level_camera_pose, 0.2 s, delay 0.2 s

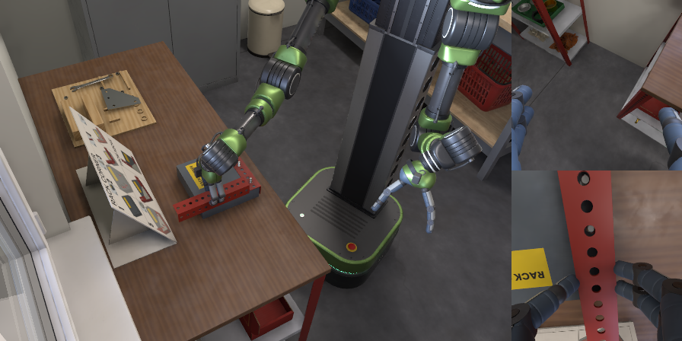R -85 1143 928, 2 100 -1, 48 -2 -87, 34, tips 0 -26 145, 12 25 146, -12 25 146. L 434 1015 766, -27 77 -59, -85 11 52, 126, tips 0 75 145, 12 -74 147, -12 -74 147. Base. Camera 1229, 3 74 67, 100 -4 0
R479786482502600499548498413034t500500500i500500500m500500500 L609754442473577441415511552126t500500500i500500500m500500500 B500500500

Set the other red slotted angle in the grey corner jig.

R479787482502600498548498413019t500518494i500484494m500484495
